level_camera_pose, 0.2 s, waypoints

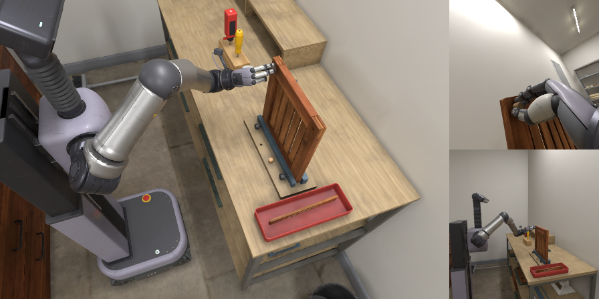R 139 581 665, 95 0 32, 26 -59 -77, 9, tips 13 27 104, 21 48 106, 6 49 106, -9 36 47. Base. Camera 877, 1 84 55, 100 -1 0
R535645416595500532526441423009t500500500i500500500m500500500r500500500 B500500500

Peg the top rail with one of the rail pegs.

R535645416595500532526441423010t500499500i500502500m500502500
